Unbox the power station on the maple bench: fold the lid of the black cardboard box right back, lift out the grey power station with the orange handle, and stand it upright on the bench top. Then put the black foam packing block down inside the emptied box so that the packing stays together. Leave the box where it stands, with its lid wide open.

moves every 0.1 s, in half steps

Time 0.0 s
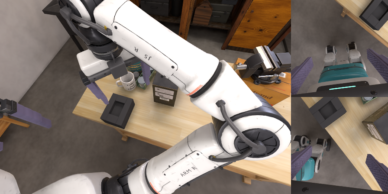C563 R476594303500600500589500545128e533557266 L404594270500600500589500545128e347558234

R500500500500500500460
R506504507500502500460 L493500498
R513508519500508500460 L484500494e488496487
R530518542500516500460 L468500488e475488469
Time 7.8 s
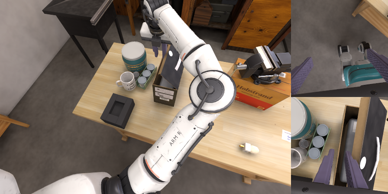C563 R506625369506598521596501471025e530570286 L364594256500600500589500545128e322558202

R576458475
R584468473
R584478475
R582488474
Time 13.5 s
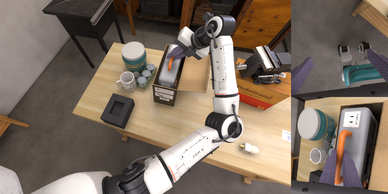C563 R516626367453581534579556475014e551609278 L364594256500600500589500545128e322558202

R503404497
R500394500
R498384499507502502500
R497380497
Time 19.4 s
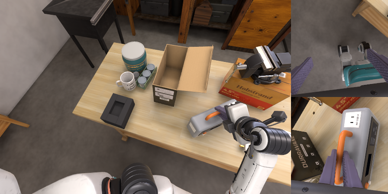C563 R565649307497580561531558425015e548646214 L364594256500600500589500545128e322558202

hold
R499504496
R502500493
R503492489
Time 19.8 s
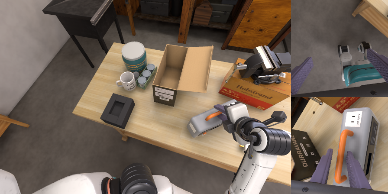C563 R564648306498580560532558425033e548647215 L364594256500600500589500545128e322558202

R505472480
R503458472496498499500
R471454470487494497500e522462511
R434458472479490497500e528436505
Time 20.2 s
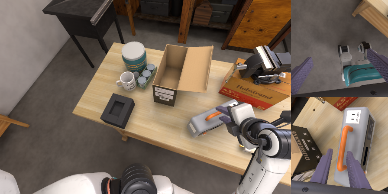C563 R560639300497583555535553422033e551642215 L364594256500600500589500545128e322558202

R403464477470486496500e533400491
R385472481465482495500e532376497
R377482488465480493500e528374519
R376494494469480494540e521384538 Le500500500
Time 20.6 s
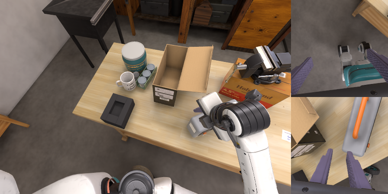C563 R536634297497594533547530417033e558617216 L364594256500600500589500545128e322558202

R379510504474478495540e514398552
R379522512478478496540e514432589
R380530518482478495540e514470622
R381534520488478493540
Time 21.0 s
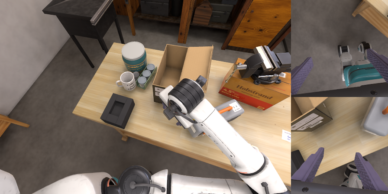C563 R511639299499598517561515422073e561602235 L364594256500600500589500545128e322558202

R382532515494478491540
R385528512498480492540
R405522509501486496540
R429514505503490497530
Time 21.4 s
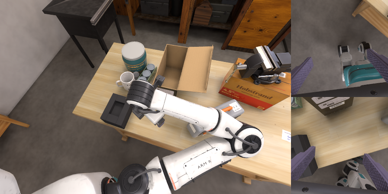C563 R489644302503599516571509430113e555605270 L364594256500600500589500545128e322558202

R440510502505492497500
R442510501505492495500e442522590 Le499500498
R426512503506490492500e426494593 Le499500496
R400516504508488490500e392474608
